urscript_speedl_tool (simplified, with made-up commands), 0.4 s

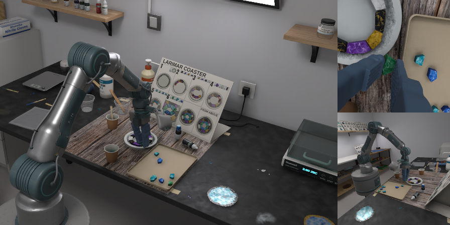R -48 988 1487, 12 99 -11, 75 -17 -64, 16. Base. Camera 1034, 3 49 87, 100 -5 0

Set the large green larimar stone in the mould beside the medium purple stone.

speedl(in_tool([0.088, -0.165, -0.007, 0.40, -0.02, 0.25]), a=5)
rq_move(216)
set_base([0.000, 0.000, 0.000])
